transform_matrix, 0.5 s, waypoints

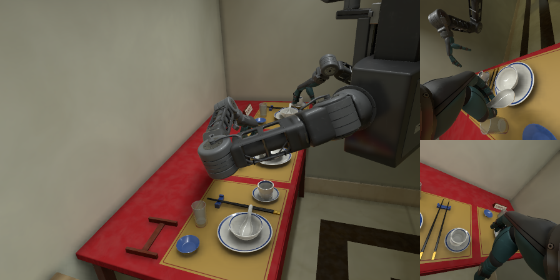R 470 -222 937, 0 0 -100, 100 0 0, 96, tips 15 -12 123, 21 106 124, 4 106 125, -13 107 122. L 504 128 872, 28 -14 -95, 25 97 -6, 14, tips 15 -32 124, 24 -63 126, 7 -59 125, -10 -42 57. Base. Camera -333 905 1435, 74 -51 -44, -60 -79 -11
right matrix: 0.000 1.000 -0.001 0.470 1.000 0.000 -0.001 -0.222 -0.001 -0.001 -1.000 0.937; gripper: 0.096; thumb: 0.015 -0.012 0.123; index: 0.021 0.106 0.124; middle: 0.004 0.106 0.125; ring: -0.013 0.107 0.122
left matrix: -0.925 0.251 0.284 0.504 0.220 0.966 -0.137 0.128 -0.309 -0.065 -0.949 0.872; gripper: 0.014; thumb: 0.015 -0.032 0.124; index: 0.024 -0.063 0.126; middle: 0.007 -0.059 0.125; ring: -0.010 -0.042 0.057
base: 0.000 0.000 0.000

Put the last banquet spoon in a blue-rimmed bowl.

right matrix: 0.000 1.000 0.000 0.470 1.000 0.000 -0.001 -0.222 -0.001 0.000 -1.000 0.937
left matrix: -0.614 0.765 0.192 0.461 0.698 0.640 -0.321 0.050 -0.369 -0.063 -0.927 0.860; gripper: 0.000; thumb: 0.016 -0.038 0.123; index: 0.023 -0.059 0.124; middle: 0.006 -0.057 0.124
